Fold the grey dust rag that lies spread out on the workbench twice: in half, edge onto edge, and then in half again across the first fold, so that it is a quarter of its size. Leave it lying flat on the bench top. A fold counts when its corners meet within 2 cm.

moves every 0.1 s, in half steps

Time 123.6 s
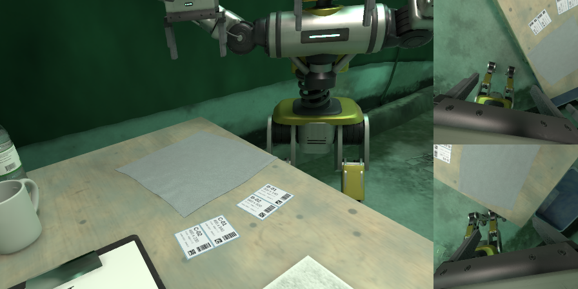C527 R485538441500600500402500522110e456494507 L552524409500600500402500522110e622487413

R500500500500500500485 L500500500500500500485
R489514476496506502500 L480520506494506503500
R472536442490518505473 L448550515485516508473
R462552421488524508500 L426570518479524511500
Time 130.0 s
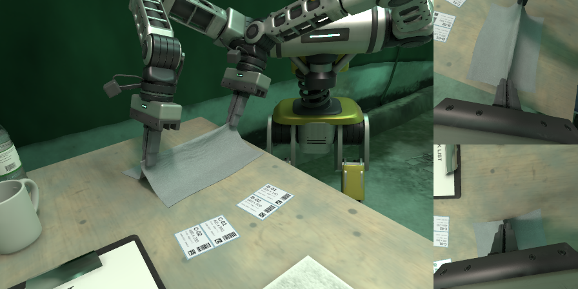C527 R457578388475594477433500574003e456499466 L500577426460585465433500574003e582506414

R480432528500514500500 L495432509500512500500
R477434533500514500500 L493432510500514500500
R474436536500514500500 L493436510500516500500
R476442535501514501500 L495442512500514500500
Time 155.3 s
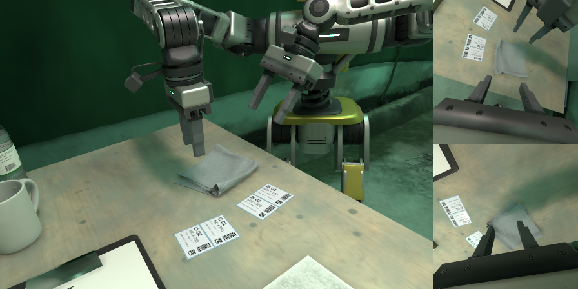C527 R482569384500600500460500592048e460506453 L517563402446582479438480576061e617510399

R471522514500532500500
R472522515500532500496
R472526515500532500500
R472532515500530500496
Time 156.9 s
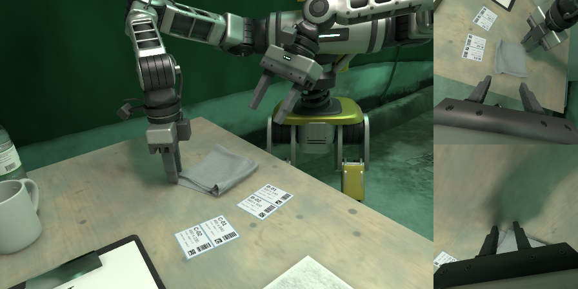C527 R469588391500600500507500600032e454511458 L517563402446582479438480576061e617510399

R501512499
hold
R499506501
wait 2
R499506499500498500494
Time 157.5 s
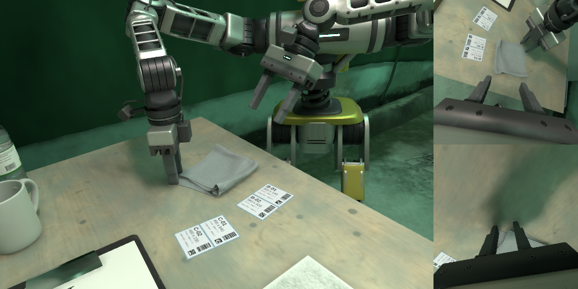C527 R469589391500600500507500600032e454511458 L518563402446582478438480576061e617510399

R497506494500496500490e498510496 L499500499
R497506494501494501500
R497506494501494501493
R497506494500494500500
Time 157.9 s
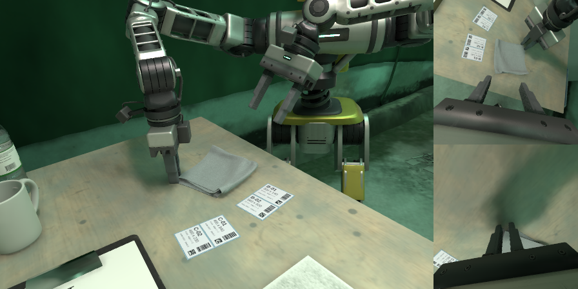C527 R469589390500600500504500600015e454512457 L517562402446582479438480576061e617510399

R497508494500494500496
R497508494500496500500
R497508494500496500497
R498508493500494500500
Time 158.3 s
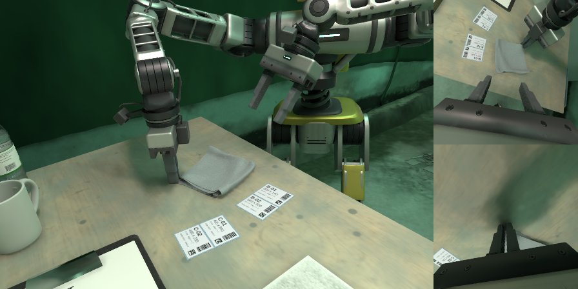C527 R469589388500600500499500600006e454513456 L517562402446582478438480576061e617510399

R498508493501494501500
hold
hold
R499508501500500500500
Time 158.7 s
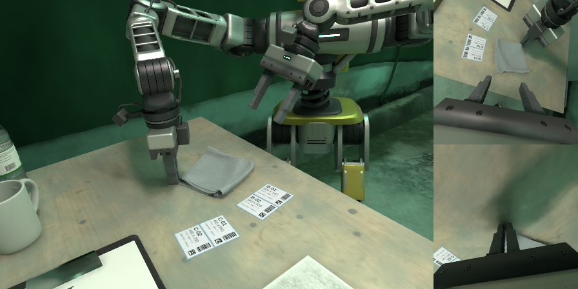C527 R469589388500600500497500600006e455513455 L517562402446582478438480576061e617510399

hold
R497506500
R499500501
R497490500500500500508
R494484500
